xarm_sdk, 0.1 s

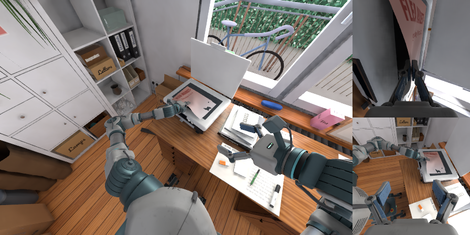R 325 2 479, 26 77 -58, 96 -23 12, 96. L 618 312 152, 90 -12 -43, 43 -5 90, 2. Base. Camera 99 44 814, 46 33 -83, 59 -81 0
right.set_servo_cartesian([324.8, 1.7, 479.3, 168.1, -53.9, 86.0])
right.set_gripper_position(850)
left.set_servo_cartesian([618.0, 312.1, 151.8, 115.4, 0.5, 82.8])
left.set_gripper_position(13)
base.move(0.0, 0.0, 0.0)

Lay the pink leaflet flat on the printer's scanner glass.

right.set_servo_cartesian([325.2, 1.5, 479.2, 168.2, -54.0, 86.0])
left.set_servo_cartesian([635.1, 309.7, 151.8, 115.4, 0.5, 82.8])
left.set_gripper_position(0)
base.move(0.0, 0.2, 0.0)
